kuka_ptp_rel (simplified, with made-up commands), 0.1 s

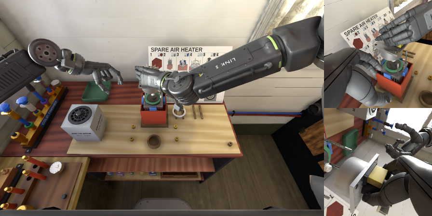R joints 114 22 -127 119 2 -44 44, 540 41 1086, 91 1 -42, -1 100 0, 33, tips 20 20 106, 18 66 108, 4 65 105, -11 93 102, -24 89 85. L joints 67 62 -61 106 105 -60 11, 493 173 1079, -28 -42 -87, -82 57 -1, 43, tips 12 -11 104, 20 -68 105, 5 -67 105, -8 -34 55, -18 -33 50. Torso joints 769. Base. Head 0 53. Camera 129 2 1431, 60 0 -80, 0 -100 0

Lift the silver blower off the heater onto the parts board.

R: GRIP(18.4)
L: GRIP(43.8)
